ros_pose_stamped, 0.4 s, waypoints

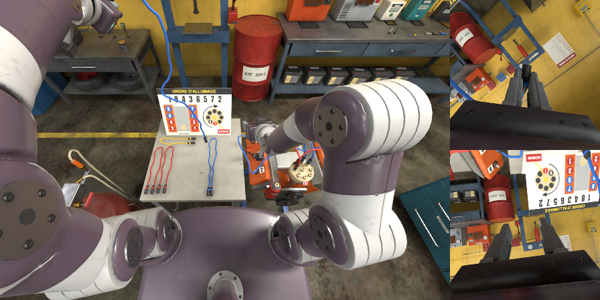R 470 -108 1230, 82 16 -55, -19 98 0, 50. L 499 271 1604, 93 17 -31, 13 65 75, 15. Base. Head 0 57. Camera 11 0 1748, 54 0 -84, 0 -100 0
right_pose: {position: {x: 0.4699, y: -0.1078, z: 1.2303}, orientation: {x: -0.086, y: 0.876, z: 0.046, w: 0.471}}
right_gripper: {position: 0.0496}
left_pose: {position: {x: 0.4989, y: 0.2706, z: 1.6044}, orientation: {x: 0.285, y: 0.758, z: 0.303, w: 0.502}}
left_gripper: {position: 0.0146}
base: {forward: 0.0000, left: 0.0000, turn_left: 0.000}
head: {pan: 0.001, tilt: 0.999}

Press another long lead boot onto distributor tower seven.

right_pose: {position: {x: 0.4698, y: -0.1078, z: 1.2304}, orientation: {x: -0.086, y: 0.876, z: 0.046, w: 0.471}}
left_pose: {position: {x: 0.4988, y: 0.2705, z: 1.6046}, orientation: {x: 0.284, y: 0.758, z: 0.302, w: 0.503}}
left_gripper: {position: 0.0003}
base: {forward: -0.0001, left: -0.0001, turn_left: 0.000}
